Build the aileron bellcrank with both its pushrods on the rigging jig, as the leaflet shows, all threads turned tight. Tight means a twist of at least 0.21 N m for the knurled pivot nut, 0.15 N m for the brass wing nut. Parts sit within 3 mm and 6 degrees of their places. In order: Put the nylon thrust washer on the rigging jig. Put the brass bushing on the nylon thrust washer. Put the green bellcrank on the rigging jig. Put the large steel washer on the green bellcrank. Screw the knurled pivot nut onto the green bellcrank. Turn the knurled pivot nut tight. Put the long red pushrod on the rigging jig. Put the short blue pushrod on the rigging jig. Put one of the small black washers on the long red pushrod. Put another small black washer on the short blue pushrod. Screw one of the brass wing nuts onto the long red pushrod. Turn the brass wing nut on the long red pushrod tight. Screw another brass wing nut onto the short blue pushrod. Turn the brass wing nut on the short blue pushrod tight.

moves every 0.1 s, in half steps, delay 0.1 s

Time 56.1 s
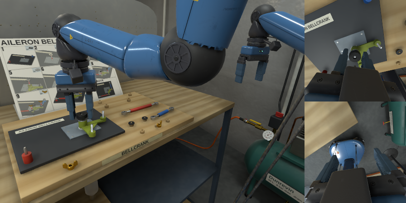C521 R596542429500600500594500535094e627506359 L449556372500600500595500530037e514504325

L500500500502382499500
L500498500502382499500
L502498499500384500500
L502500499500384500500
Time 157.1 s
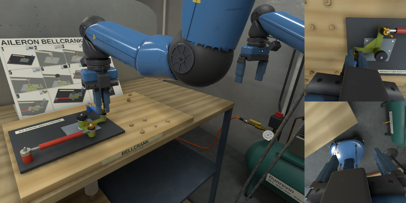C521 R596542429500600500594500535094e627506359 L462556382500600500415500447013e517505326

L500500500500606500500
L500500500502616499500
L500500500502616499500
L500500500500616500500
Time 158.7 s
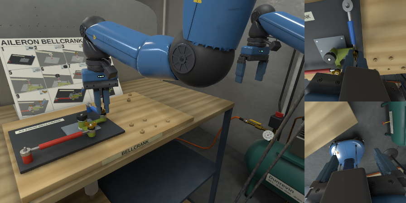C521 R596542429500600500594500535094e627506359 L462556382500600500596500529013e518505325

L500500500500616500500
L500500500500618500500
L500500500500618500500
L500500500500616500500
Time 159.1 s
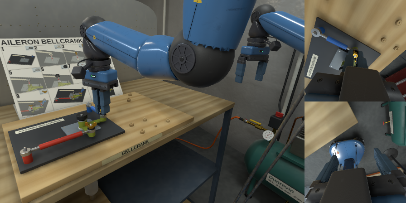C521 R596542429500600500594500535094e627506359 L462556382500600500582500443013e518505325

L500500500500616500500
L500500500500618500500
L500500500500618500500
L500500500500616500500
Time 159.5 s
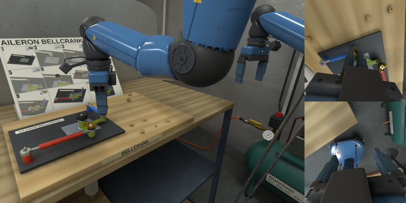C521 R596542429500600500594500535094e627506359 L462556382500600500507500400013e518505325

L500500500500590500500
L500500500500542500500
hold
hold
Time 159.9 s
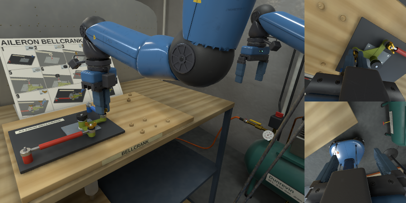C521 R596542429500600500594500535094e627506359 L462556382500600500446500416013e518505325

L500500500500500500524
hold
hold
hold
hold
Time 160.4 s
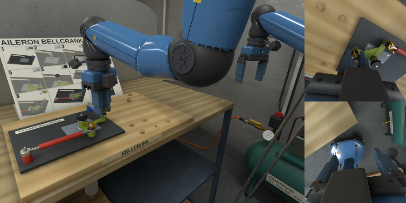C521 R596542429500600500594500535094e627506359 L462556382500600500446500416028e518505325

hold
L502500499502492499500
L500500500502452499500
L500498500500406500500
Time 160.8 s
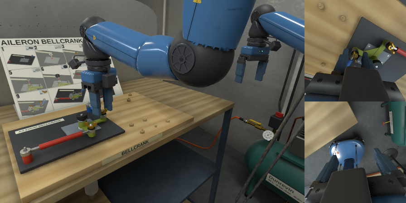C521 R596542429500600500594500535094e627506359 L462556382500600500448500414037e518505325

L500498500500386500500
L500500500500384500500
L500500500500384500500
L500500500500384500500
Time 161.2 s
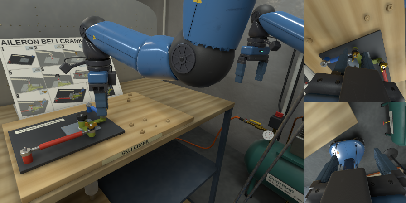C521 R596542429500600500594500535094e627506359 L462556382500600500525500403037e518505325

L500500500500382500500
L500500500500382500500
L500498500500384500500
L500498500500384500500
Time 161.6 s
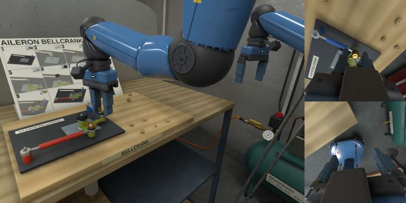C521 R596542429500600500594500535094e627506359 L462556382500600500591500459037e518505325

L500500500502384499500
L502500499502384499500
L501500497500382500500
L500500500500384500500
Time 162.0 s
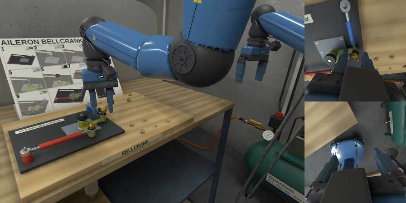C521 R596542429500600500594500535094e627506359 L462556382500600500589500546037e518505325

L500500500500384500500
L500498500500382500500
L500498500502382499500
L500500500502384499500
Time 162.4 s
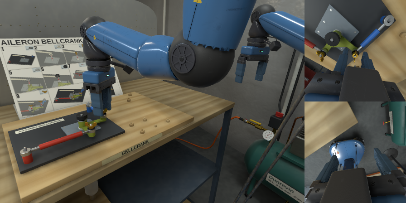C521 R596542429500600500594500535094e627506359 L462556382500600500519500598037e518505325

L501500497500384500500
L500500500500384500500
L500500500500382500500
L500500500500382500500
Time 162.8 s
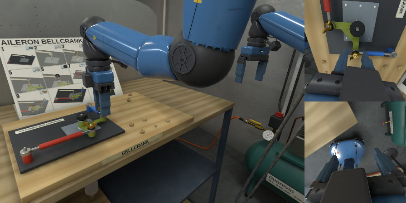C521 R596542429500600500594500535094e627506359 L462556382500600500435500576037e518505325

L500498500500384500500
L500498500500384500500
L500500500500384500500
L500500500500392500463
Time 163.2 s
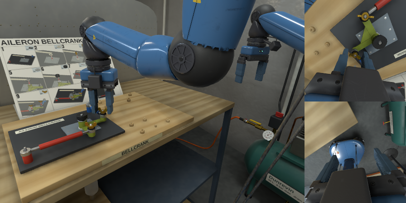C521 R596542429500600500594500535094e627506359 L462556382500600500400500497037e518505326

L500500500500432500500
hold
hold
hold
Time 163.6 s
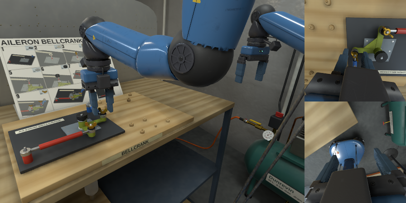C521 R596542429500600500594500535094e627506359 L462556382500600500415500447030e517505326

hold
L502498499500508500500
L502498499500550500500
L500500500500594500500
